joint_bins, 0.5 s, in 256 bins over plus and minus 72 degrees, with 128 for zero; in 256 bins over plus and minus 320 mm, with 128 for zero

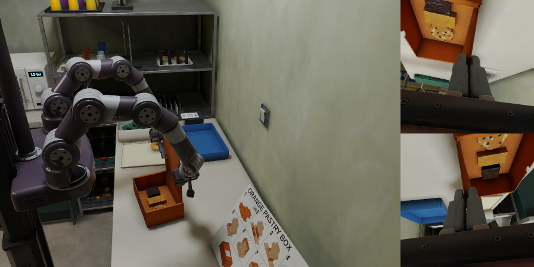R joints 8 38 49 66 53 47 -141, 473 -113 986, 0 59 -81, -100 0 0, 7. L joints 7 43 39 72 54 46 -142, 479 109 986, -1 -59 -81, 100 0 -1, 7. Torso joints 869. Base. Camera 98 -1112 1803, 37 80 -48, 91 -41 2

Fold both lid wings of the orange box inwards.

128 129 127 127 127 129 130 6 128 128 128 128 128 128 128 0 128 128 128 128
